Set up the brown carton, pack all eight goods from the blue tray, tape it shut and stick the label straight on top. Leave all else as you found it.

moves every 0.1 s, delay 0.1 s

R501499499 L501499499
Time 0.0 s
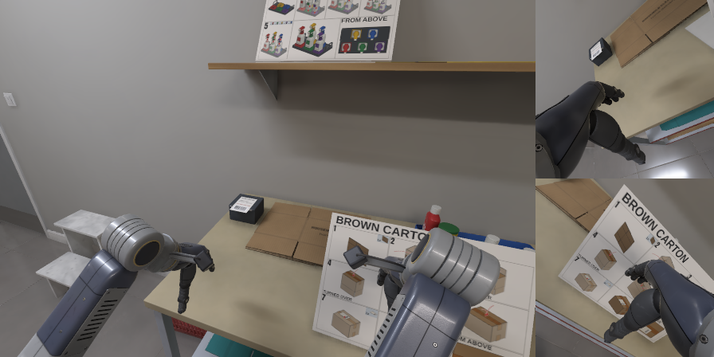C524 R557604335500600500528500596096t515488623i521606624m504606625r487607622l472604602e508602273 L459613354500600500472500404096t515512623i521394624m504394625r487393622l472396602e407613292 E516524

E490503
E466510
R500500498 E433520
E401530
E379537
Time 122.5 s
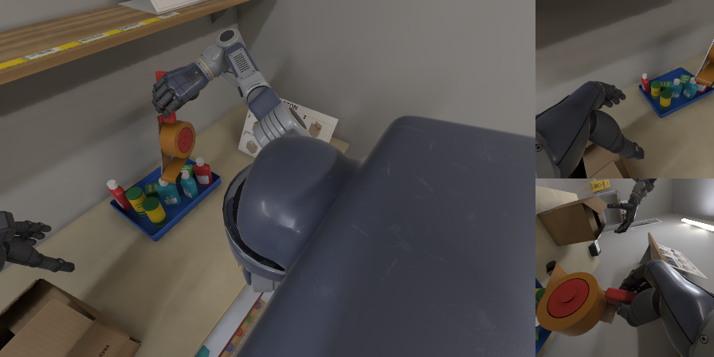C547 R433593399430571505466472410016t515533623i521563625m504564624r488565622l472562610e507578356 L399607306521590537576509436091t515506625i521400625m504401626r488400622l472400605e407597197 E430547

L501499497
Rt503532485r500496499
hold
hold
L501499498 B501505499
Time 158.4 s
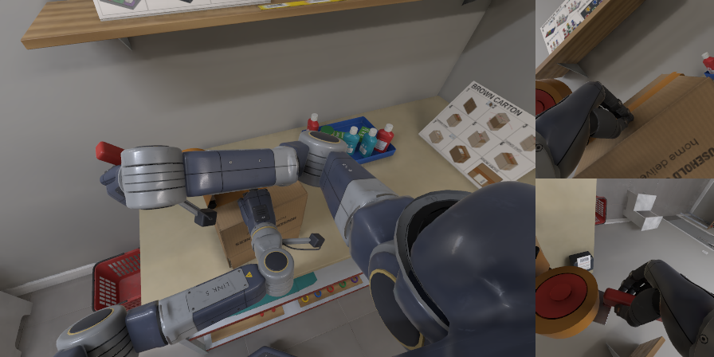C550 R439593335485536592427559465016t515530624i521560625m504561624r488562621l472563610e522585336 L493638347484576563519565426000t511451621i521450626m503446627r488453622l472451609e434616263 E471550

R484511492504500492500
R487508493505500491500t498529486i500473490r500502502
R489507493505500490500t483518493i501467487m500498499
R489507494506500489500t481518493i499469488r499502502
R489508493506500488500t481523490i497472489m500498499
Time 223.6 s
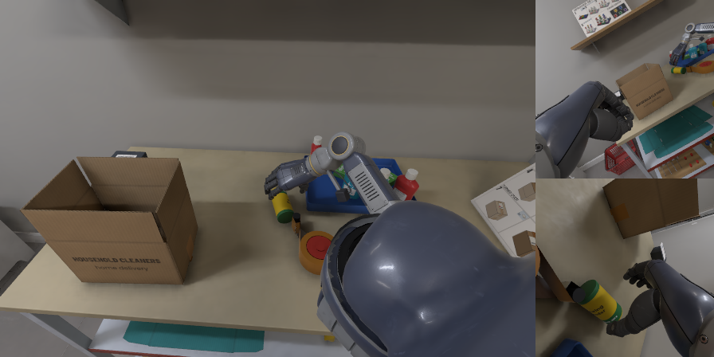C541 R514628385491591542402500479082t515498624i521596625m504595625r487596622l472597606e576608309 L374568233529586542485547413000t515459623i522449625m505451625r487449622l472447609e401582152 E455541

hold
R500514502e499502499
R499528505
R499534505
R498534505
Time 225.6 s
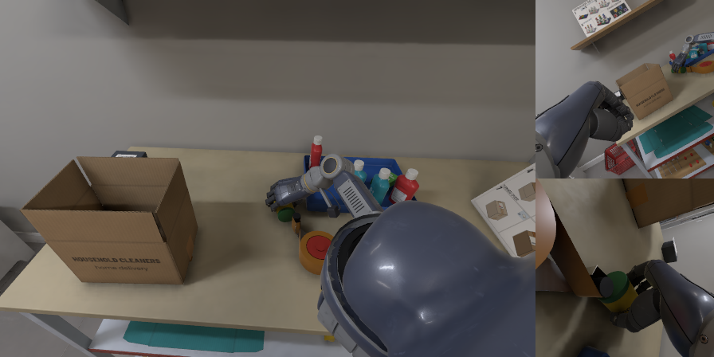C541 R513647389491591541402500479049t516515624i521578625m504579625r487576621l472574609e571614308 L374568233529586541485547413000t515459623i522449625m505451625r487449622l472447609e401582152 E455541

R500470502499501500500t499518497i500489498m500493499r501498500
R499471501492505503500t498514498i500491499m500494499
R498476501485509507500t498511499i500493499m500495499r500499500
R497482501483511509500t498510499
R496486501482512509500t499515498i499492499m500494499 Lt500498499
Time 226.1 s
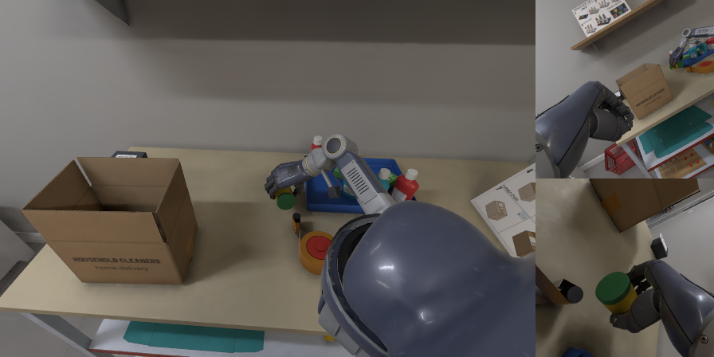C541 R512634390488595528401491489050t515513625i522578625m504578626r488576622l472574609e573608314 L374568233529586542485547413000t515459623i522449625m505451625r487449622l472447609e401582152 E455541

R494488500482512508500t500519497i499491499r500498500
R493490499482512508500t500521497i499489499m500493499r500497499e497495509
R492492498482512508500e498497506
R492493499483512508500t500520497m501493498e496499505
R492494499483512508500t500518497i500490498r500499500e495501503
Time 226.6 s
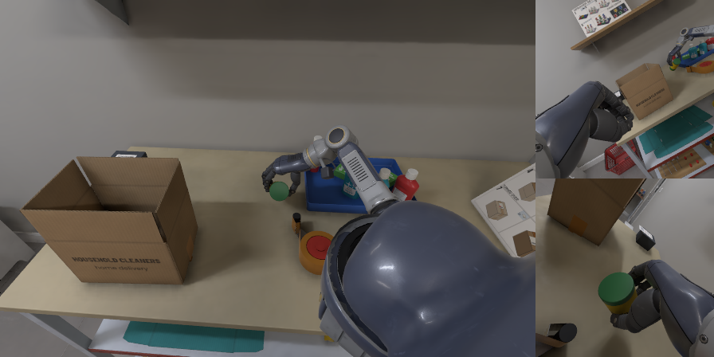C541 R508630389477597501404477515050t515513624i521578626m504578626r487574621l472573609e571605319 L374568233529586542485547413000t515459623i522449625m505451625r487449622l472447609e401582152 E455541

R492494499483512509500t500517497e495503501
R492494499483513509500t500516498i500491499m500494499e496504500
R493495498483513509500t501517498e497505498 Lt501497500i499503499
R493495498483512509500t501519498
R493496498483512508500
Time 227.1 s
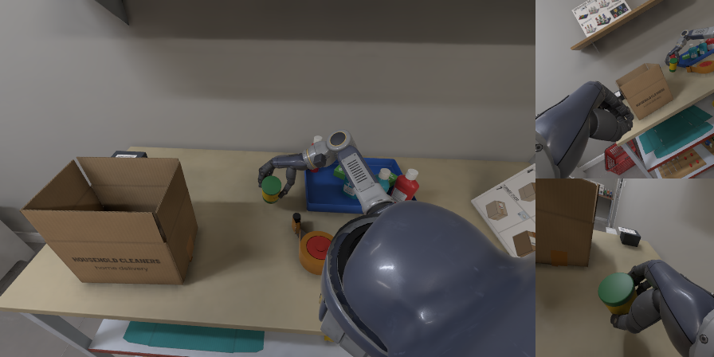C541 R502627388459588477415472545050t514513624i521577626m504578626r487574621l472573609e569607319 L374568233529586541485547413000t515459623i522449625m505451625r487449622l472447609e401582152 E455541

R493496498483512508500t501517498m500494498
R493497497483513509500 Lt501497499
R494498497483513509500t501515498i499492499 Li500503499
R494500497482512508500
R495503497482511508500e498508491
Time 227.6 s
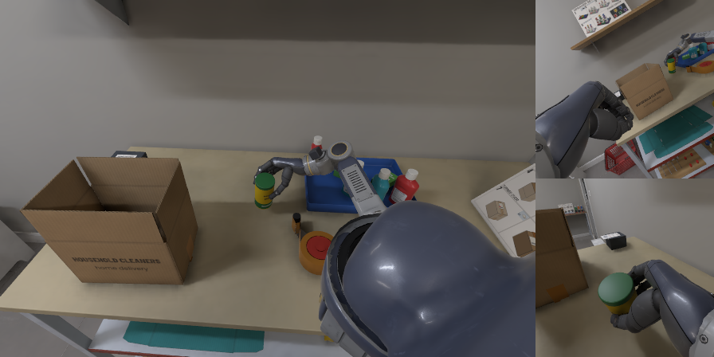C541 R497625387436567462436481574050t514513624i521577626m504578626r487574621l472573609e566612315 L374568233529586541485547413000t515459624i521449626m505451625r487449622l472447609e401582152 E455541

R496506497483512509500t502515498e498510488
R498512497483512509500t502516498
R499514498484511508500
R500509499490507505500t502518497i500491498
R501502499 Lt500498499
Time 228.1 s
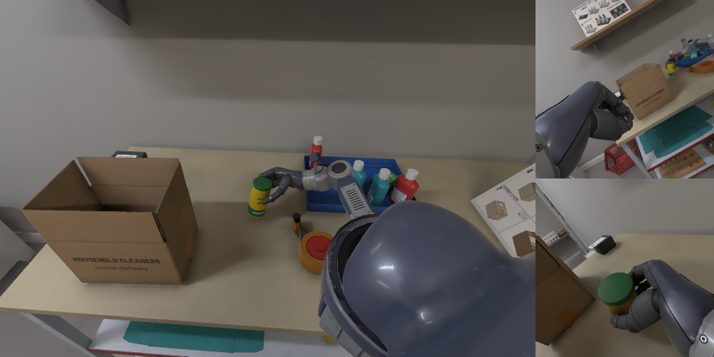C541 R494630386419543459454499589050t514513624i521578626m504578626r487574621l472573609e564618309 L374568233529586541485547413000t515458624i522449626m505451625r487449622l472447609e401582152 E455541

hold
R501499499t502519497i500490498m501493498
R501500499500500499500t502521497i500489499
R500501499502500496500
R499503498505500493500t502522497i499488499m500492498
R498505498506500491500t502521497
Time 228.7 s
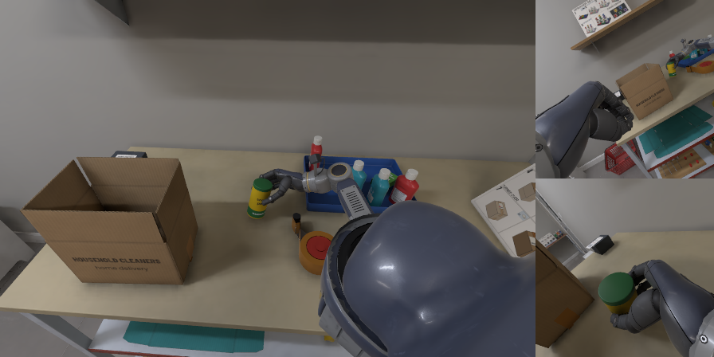C541 R494631385420545460455500589050t515513624i521578625m504578625r487574621l472573609e564619308 L374568233529586541485547413000t515459624i521449626m505451625r487449622l472447609e401582152 E455541

R498505497505500491500t502520497i499489498
R499504498505500491500t501519497m501493498
R499505498505500492500t501518497i500490498
R500506498504500495500t501517498 Lt501497499
R501506499
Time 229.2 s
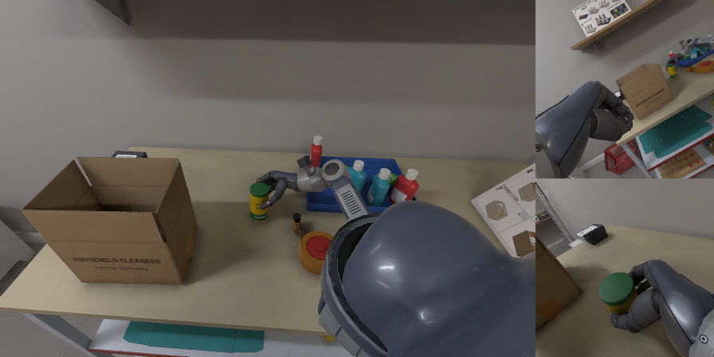C541 R493634385428560465455498589050t515513624i521578625m504578625r487574621l472573609e565619307 L374568233529586542485547413000t515459624i521449626m505451625r487449622l472447609e401582152 E455541

R501505499t502519498
R500504499t501515498i500493499m500495499
R500502499t500505500i500498500m500498500r500499500
Rt500499500i500501500m500501500r500501500l500501500
Rt500498500i500502500m500502500r500503500l500503500
